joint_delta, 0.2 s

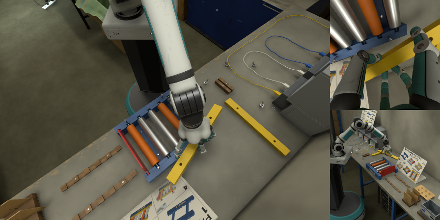R joints -28 40 93 13 36 -42, 607 324 162, 12 21 -97, 50 83 24, 33, tips 0 -25 146, 89 -29 145, 14 19 146, -15 19 146, -89 -29 145. Torso joints 744. Camera 759 256 721, -43 -10 -90, -9 99 -7

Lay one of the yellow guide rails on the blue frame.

R506519458420560627486t500515493i500500500m496489494r503489495l500500500
